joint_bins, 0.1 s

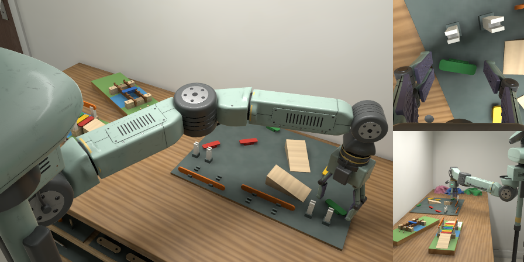R joints 27 99 94 54 80 92 -59, 622 -540 44, 0 0 -100, 36 93 0, 72. Torso joints 618. Base. Camera -66 -453 693, 74 32 -60, 41 -91 2

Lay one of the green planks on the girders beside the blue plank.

128 128 128 128 128 128 137 153 128 128 128 128
